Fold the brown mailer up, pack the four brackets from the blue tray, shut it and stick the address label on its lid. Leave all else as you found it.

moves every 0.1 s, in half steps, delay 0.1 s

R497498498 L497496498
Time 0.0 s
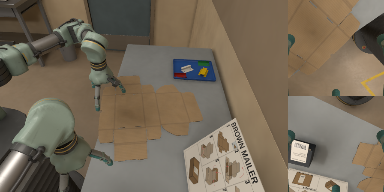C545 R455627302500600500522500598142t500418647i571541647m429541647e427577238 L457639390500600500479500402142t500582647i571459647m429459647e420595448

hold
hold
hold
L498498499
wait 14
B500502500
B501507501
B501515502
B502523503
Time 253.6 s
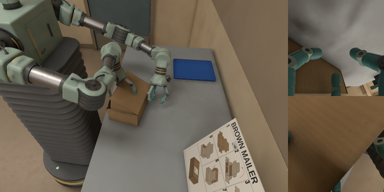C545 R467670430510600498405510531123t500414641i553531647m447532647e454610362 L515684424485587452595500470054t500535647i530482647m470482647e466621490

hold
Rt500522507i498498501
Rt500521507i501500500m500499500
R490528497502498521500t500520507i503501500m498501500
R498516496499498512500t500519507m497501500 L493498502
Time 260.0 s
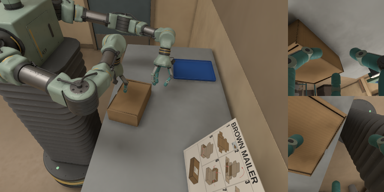C545 R460650416483599505406483529120t500432646i559534646m441534646e451596346 L520662436485587452595500470054t500535647i530483647m470482647e469610503

Ri501500500
Rt500496501i504502501m496502501
Rt500491501i508505501m492505501
Rt500490500i510506500m490506500
Rt500491500i508504500m492504500
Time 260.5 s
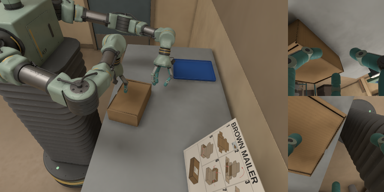C545 R460650416483599505406483529135t500425647i565538647m435538647e451596346 L520662436485587452595500470054t500535647i530483647m470482647e469610503

hold
Rt500498500
hold
hold
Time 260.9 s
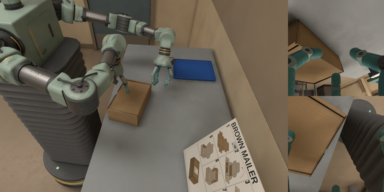C545 R460650416483599505406483529142t500418647i572541647m429541647e451596346 L520662436485587452595500470054t500535647i530483647m470482647e469610503

R500498473499498494500t500508500i492496500m508496500
R502498440497496488500t500512500i489494500m511494500
R506498398494494481500t500510499
R506498368493494475500t500508499i492495499m508495499
R505498348493492472500t500506499i491495499m509495499
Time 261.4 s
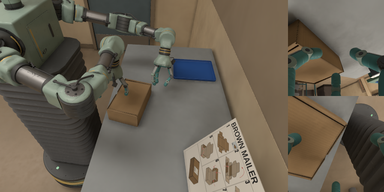C545 R461650406490599503404490528123t500430647i561535647m440535647e446593334 L520662436485587452595500470054t500535647i530483647m470482647e469610503

R507498339493492470500t500505500i491495500m510495500
R507498339493492470500t500506500i490494500m510494500
R509500340493492470500t500507500i489494500m511494500
R507502342493490470500t500508500i490494500m510494500
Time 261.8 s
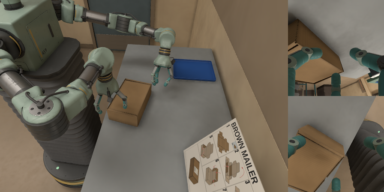C545 R463650380507600499403507523100t500438647i549528647m452528647e429589314 L520662436485587452595500470054t500535647i530483647m470482647e469610503

R507504342491490468500t500508500i490494498m510494497
R507504342491490468500t500508500i490494493m510494493
R507506342494492468500t500508500i490494490m511494489
R509506340494492468500t500508500i489494488m511494489
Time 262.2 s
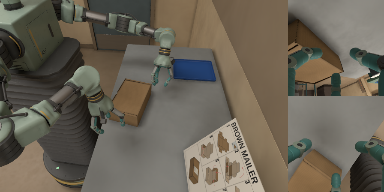C545 R465651354524597496405524517072t500449646i535520642m465520642e406589299 L520662436485587452595500470054t500535647i530483647m470482647e469610503

R509508340494492468500t500512494i490494492m510494493
R509510340494492468500t500512491i496498496m503498497
R507514342495492469500t500512488i497498499m503498499
R507516342497492468500t500511492i498499500
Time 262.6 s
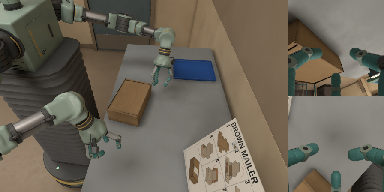C545 R467653328540591495410541512047t500463639i525514633m475514633e383589292 L520662436485587453595500470054t500535647i530483647m470482647e469610503

R509518343497492468500t500508497i497499499m503498499
R509522343495492466500t500505501i488493494m512493494
R508528347497492468500t500496501i499500500m501500500
R507532359498492469500t500499498
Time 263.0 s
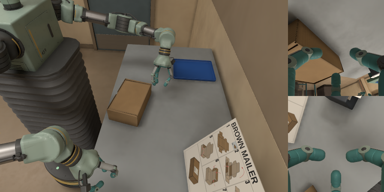C545 R470656302556583496417556507030t500473635i518510630m482510630e369588291 L520662436485587452595500470054t500535647i530483647m470482647e469610503

R505536372499492472500t500502498i505503503
R505536389497494473500m497501501
R505536412497496478500
R504538434497496483500
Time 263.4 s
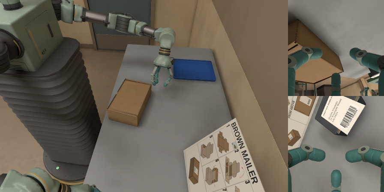C545 R471663281568574498427568503036t500473633i522513633m478513632e367590291 L520662436485587453595500470054t500535647i530483647m470482647e469610503

R503538445498496486500
R502540454498498486500
R502542464498498486500
R499542477499498487500
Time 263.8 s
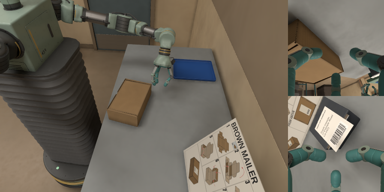C545 R472669272574568499432574501036t500474633i522513633m477513632e370594291 L520662436485587453595500470054t500535647i530483647m470482647e469610503

R498532489
R496516495499500494500
hold
hold
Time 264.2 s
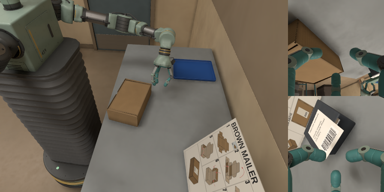C545 R472675270577564500436577501036t500474633i522513633m477513632e371598292 L520662436485587453595500470054t500535647i530483647m470482647e469610503

hold
R500498503
R510508500
R521520498
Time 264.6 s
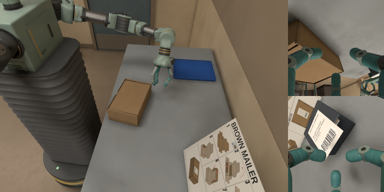C545 R472675269577564499436577501036t500474633i522513633m477513632e372598292 L520662436485587453595500470054t500535647i530483647m470482647e469610503

R531526498
R536526499
R536516499
R536508499
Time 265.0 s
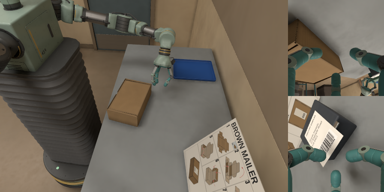C545 R478680269577564500436577501036t500474633i522513633m477513632e377604293 L520662436485587453595500470054t500535647i530483647m470482647e469610503

R534502500
R532500504
R522498504
hold
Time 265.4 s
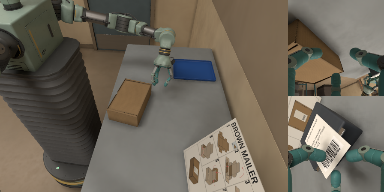C545 R484680269577564500436577501036t500474633i522513633m477513632e382606294 L520662436485587453595500470054t500535647i530483647m470482647e469610503

hold
R499496502
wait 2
Rt500506500i496497500m504498500
hold
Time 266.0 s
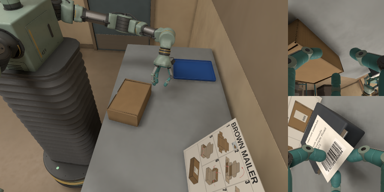C545 R484680269577564499436577501034t500475633i522513633m478512632e383606295 L520662436485587453595500470054t500535647i530483647m470482647e469610503

Ri496497500m504498500
Rt500503500i495498500m504498500
Rt500503500i495498500m504498500
Rt500503500i495498500m504498500
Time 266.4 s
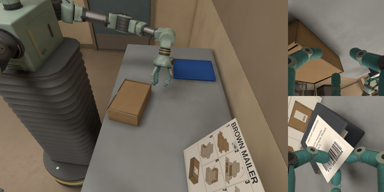C545 R484680269577564499436577501022t500481633i516509633m483510633e383606295 L520662436485587453595500470054t500535647i530483647m470482647e469610503

Rt500504500i496497500m504498500
Rt500504500i496497500m504498500
Rt500505499i496497500m504497500
Rt500505499i495497500m504497500
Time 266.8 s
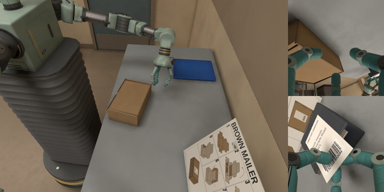C545 R484680268577564499436577501012t500485633i511507633m488507633e383606295 L520662436485587453595500470054t500535647i530483647m470482647e469610503

Rt500500499i495497500m504497500
Ri495497499m505497499
Ri494496499m505497500
Rm505497500
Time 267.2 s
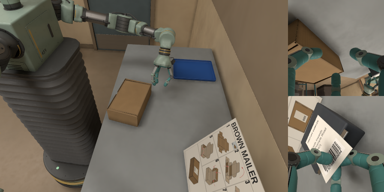C545 R484680268577564499436577501005t500485633i506504633m492504633e383606295 L520662436485587453595500470054t500535647i530483647m470482647e469610503

Ri499499499m501500499
R498496503500498500500t500504498i495497495m505498495
Rt500505498i494497495m505497495
R498498503
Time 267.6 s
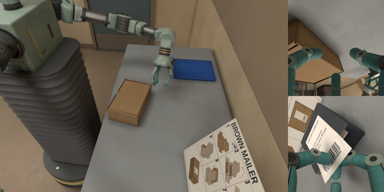C545 R484680268577564500436577500003t500485632i506503633m493503632e383607295 L520662436485587453595500470054t500535647i530483647m470482647e469610503

Rm505498497
hold
hold
hold
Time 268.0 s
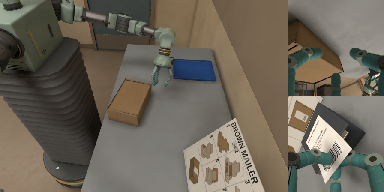C545 R484680268577564500436577500003t500485632i505503633m493503632e383607295 L520662436485587453595500470054t500535647i530483647m470482647e469610503

R498498503
R498494503
R498490503
R500482503
R500474503
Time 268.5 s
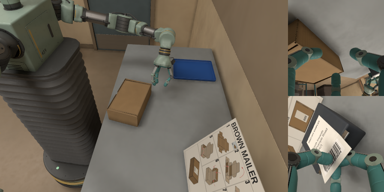C545 R484679268577564500436577500002t500486633i505502633m493503632e383606294 L520662436485587453595500470054t500535647i530483647m470482647e469610503

R505464504t500504498
R506456502i494498496m505498497
R508444503t500503498i493497495m506498496
R508432503t500504498i492497495m507497496
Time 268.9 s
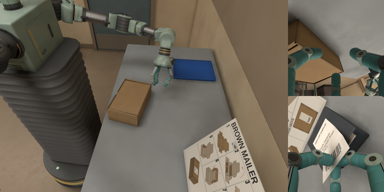C545 R486674268577564500436577500000t500488632i505502632m494502632e383602293 L520662436485587453595500470054t500535647i530483647m470482647e469610503

R503408502i492497494m508497495
R498386503t500505498i491496494
R480376503t500505497i490496493m509496494
R465384504t500506496i489495492m510496493
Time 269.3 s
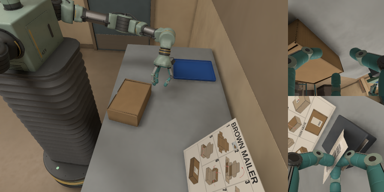C545 R486658269577564500436577500000t500489632i505502633m494502632e378593292 L520662436485587453595500470054t500535647i530483647m470482647e469610503

R466418502
R478454503t500507496i488494491m511495492
Rt500507495i487494490m512495491
Rt500508495m512494491
